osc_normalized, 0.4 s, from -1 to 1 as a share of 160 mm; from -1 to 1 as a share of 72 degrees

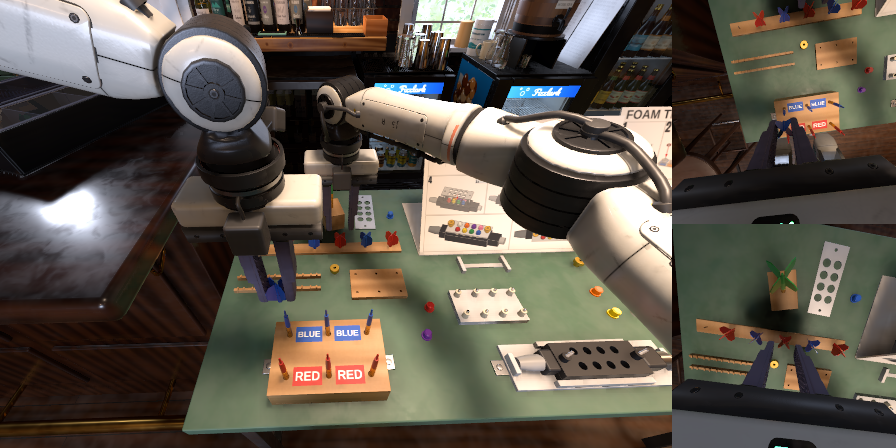R 585 1 939, 0 0 -100, 6 -100 0, 36. L 353 83 1037, 0 0 -100, 5 -100 0, 24. Base. Camera 152 2 1351, 72 1 -69, 2 -100 0

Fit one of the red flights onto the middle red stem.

[0.005, -0.005, -0.114, 0.000, 0.000, 0.000, 0.43, 0.022, -0.005, -0.137, 0.000, 0.000, 0.000, 1.00, 0.000, 0.000, 0.000]
